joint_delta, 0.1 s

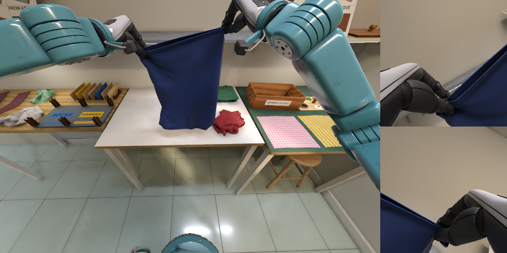R joints 81 34 -44 112 21 -61 47, 627 -117 1275, 79 25 -56, 54 16 83, 0, tips 13 42 125, 22 50 126, 2 51 126. L joints 113 48 -86 116 34 -62 87, 610 141 1219, 63 -26 -73, -77 -6 -64, 0, tips 14 -43 125, 23 -51 126, 2 -48 125. Torso joints 283. Base. Head -1 46. Camera 158 -1 1340, 70 -1 -72, -2 -100 0

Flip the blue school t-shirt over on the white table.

R511477490516440412529501t506533484i497479489m503489493 L531473482502447446498500t506464483i495524488m503511494 T498
